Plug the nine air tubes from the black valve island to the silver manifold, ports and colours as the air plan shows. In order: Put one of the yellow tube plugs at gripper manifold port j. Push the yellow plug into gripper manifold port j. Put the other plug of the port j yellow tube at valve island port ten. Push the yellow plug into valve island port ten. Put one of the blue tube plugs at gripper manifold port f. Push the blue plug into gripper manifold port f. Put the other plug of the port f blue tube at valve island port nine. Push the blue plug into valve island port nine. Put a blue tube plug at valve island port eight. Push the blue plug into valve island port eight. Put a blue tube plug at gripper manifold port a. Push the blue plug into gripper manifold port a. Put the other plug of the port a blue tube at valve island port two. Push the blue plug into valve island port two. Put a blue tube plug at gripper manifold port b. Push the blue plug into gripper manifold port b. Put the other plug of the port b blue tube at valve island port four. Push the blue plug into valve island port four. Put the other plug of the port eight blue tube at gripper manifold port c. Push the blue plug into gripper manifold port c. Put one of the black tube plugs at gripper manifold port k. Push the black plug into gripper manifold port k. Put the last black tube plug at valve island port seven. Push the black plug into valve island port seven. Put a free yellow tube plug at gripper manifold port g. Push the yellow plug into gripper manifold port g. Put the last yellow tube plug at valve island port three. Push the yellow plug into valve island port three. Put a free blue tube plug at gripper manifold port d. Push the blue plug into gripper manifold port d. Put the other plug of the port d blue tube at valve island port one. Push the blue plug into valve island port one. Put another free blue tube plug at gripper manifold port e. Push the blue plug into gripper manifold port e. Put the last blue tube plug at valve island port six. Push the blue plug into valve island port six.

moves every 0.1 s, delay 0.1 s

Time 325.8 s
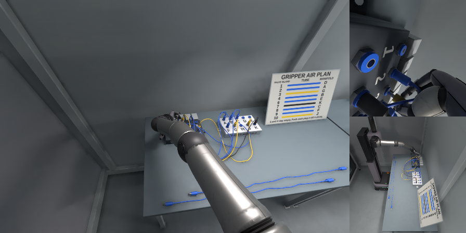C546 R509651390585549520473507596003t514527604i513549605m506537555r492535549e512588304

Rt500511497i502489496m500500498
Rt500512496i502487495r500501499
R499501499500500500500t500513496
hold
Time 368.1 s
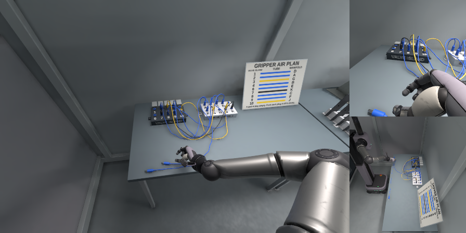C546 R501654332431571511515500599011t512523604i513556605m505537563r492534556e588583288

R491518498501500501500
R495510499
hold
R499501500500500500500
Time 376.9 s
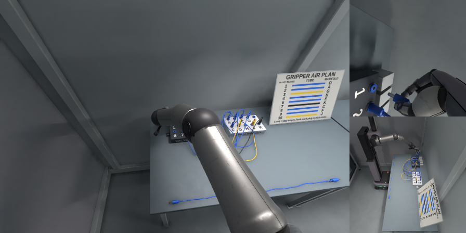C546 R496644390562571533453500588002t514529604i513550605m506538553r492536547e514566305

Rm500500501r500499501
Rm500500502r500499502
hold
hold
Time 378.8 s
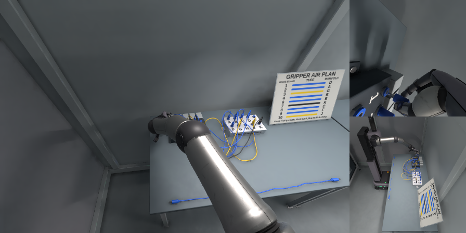C546 R496650389571560537453501588003t514529605i513551606m506538555r492536549e511576304

R499504499
hold
hold
R500501499
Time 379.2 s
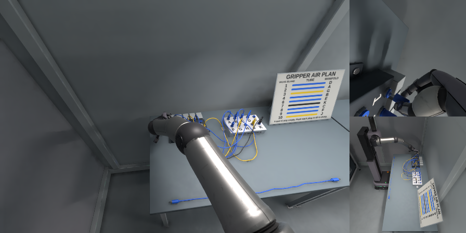C546 R496651389571560537453501588003t514529605i513551606m506538555r492536549e511577304

hold
hold
Rt501509497i501490496
R500501499t502514495i502485494
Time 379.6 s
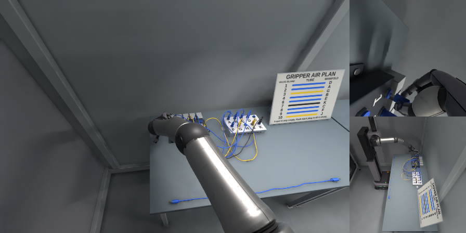C546 R496652389571560537453501588003t513529605i513551605m506538555r492536549e511578305

R500503499t502517493i503483492m500500499r500500499
R500505499t503519492i504481492
R500506499t503521491i504479490m500500498
R499507499i504480491r500501499
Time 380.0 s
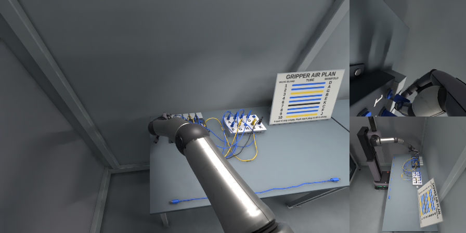C546 R496652389571560537453501588001t513529604i513550605m506538554r492536548e511578305

R500506499500500500500
hold
R500503499
hold
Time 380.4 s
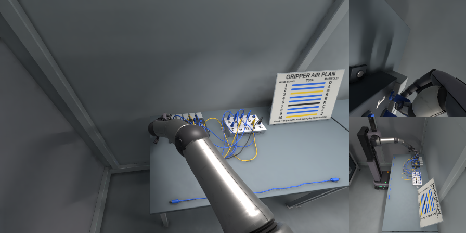C546 R496653389571559537453501588001t513530604i513550605m506538553r492536547e510579305

hold
hold
R500502499t502511496i502489496
R501500499499500501500t501500500i500499500
R502498500496500507500t500498500i500501500
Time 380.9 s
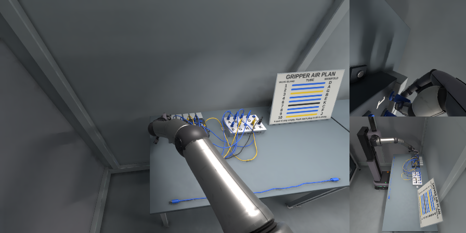C546 R495653389571559537453501588002t513529604i513551605m506538553r492536547e510579305

R503494501492500515500t500497500i500502500
R504491502490500521500i500502500
R504489502488500524500
R503488501488500524500i500501500
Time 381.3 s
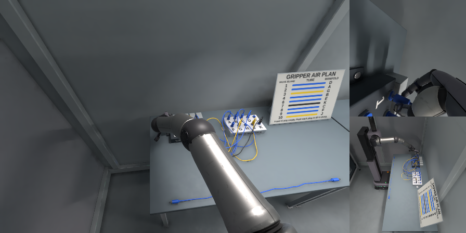C546 R496653389562571532453501588006t513526604i513553605m506538553r492536547e514575306

R502488501487500525500t500498500m500500501r500500501
R503488501487500525500m500499504r500499504
R503488502488500525500m500500504
R504489502488500525500i500501500m500498504r500499504
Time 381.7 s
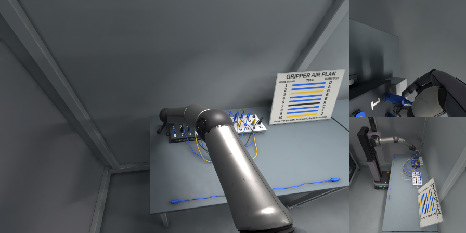C546 R496650389541588521453501588008t513525604i513554605m506537555r492536549e524569308

R504490502489500524500m500500505r500499504
R503492502491500518500
Rm499501504r500499503
hold
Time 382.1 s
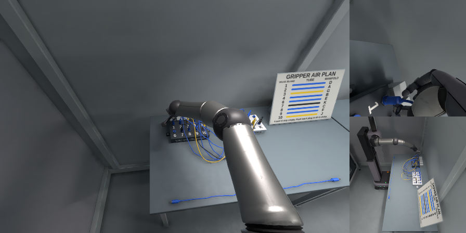C546 R496648390520597511453500588008t513524604i513555605m506537560r492535554e535569310

hold
Rm500500501
hold
Rt500503500i500497500
R499499498t500504500i500496500
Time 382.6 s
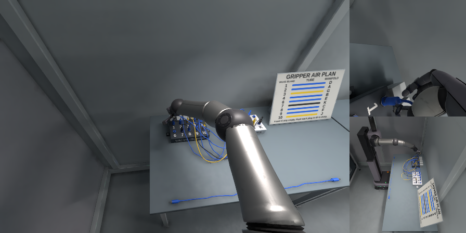C546 R497647390518598509453500588008t513525604i513554605m505537562r492534555e537570310

R499499497i500496500
Rt500504500i500496500
R499500497t500503500i500496500
R499501498t500502499i500497499
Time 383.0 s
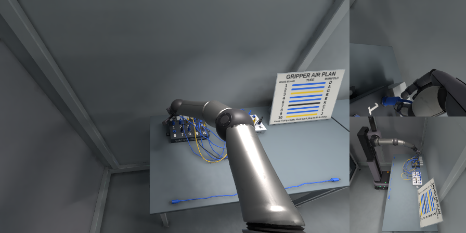C546 R497647390518598509453500588002t513529604i513550605m505537562r492534555e537570310

R499503499t500501500i500498500
R499509499t500503499i501496499
R499514500t500506498i501494498m500500498r500500498
R500517499i501494498m500500497
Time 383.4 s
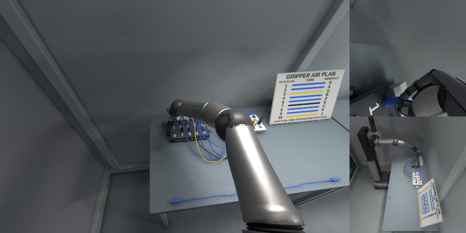C546 R496648390517598510453500588000t513530604i514547605m505537562r492534555e536570310

R500518499r500500497
R501517499m500500497
Rr500500498
R501509498t502506499m500500498r500501498
